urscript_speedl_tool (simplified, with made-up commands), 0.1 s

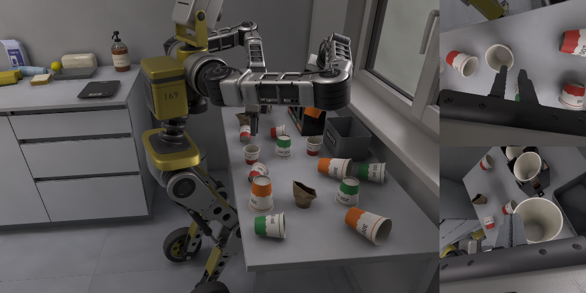R 319 419 1115, -13 81 58, 93 30 -20, 3. L 108 576 1066, -4 99 -12, 35 13 93, 20. Base. Camera 1431, -2 51 86, 100 4 0

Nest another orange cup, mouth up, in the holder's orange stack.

right: speedl(in_tool([0.258, -0.017, 0.172, -0.20, 0.63, -0.84]), a=5)
right: rq_move(255)
left: speedl(in_tool([0.001, -0.001, 0.010, 0.01, 0.01, 0.03]), a=5)
left: rq_move(208)
set_base([0.000, 0.000, 0.00])
